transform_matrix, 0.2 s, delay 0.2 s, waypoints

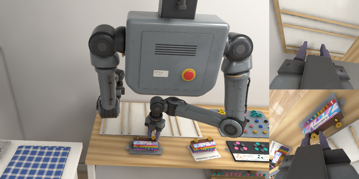R 152 5 838, 0 0 -100, 49 87 0, 34. L 442 219 849, 0 0 -100, -100 0 0, 47. Base. Camera -809 143 1692, 86 -2 -51, 0 -100 5
right matrix: -0.873 0.487 0.000 0.152 0.487 0.873 -0.001 0.005 -0.001 0.000 -1.000 0.838; gripper: 0.034
left matrix: 0.004 -1.000 0.000 0.442 -1.000 -0.004 -0.001 0.219 0.001 0.000 -1.000 0.849; gripper: 0.047
base: 0.000 0.000 0.000

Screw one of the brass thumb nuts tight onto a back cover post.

right matrix: -0.918 -0.398 0.005 0.152 -0.398 0.918 0.000 0.006 -0.004 -0.002 -1.000 0.838
left matrix: 0.004 -1.000 -0.001 0.442 -1.000 -0.004 0.000 0.219 0.000 0.001 -1.000 0.849
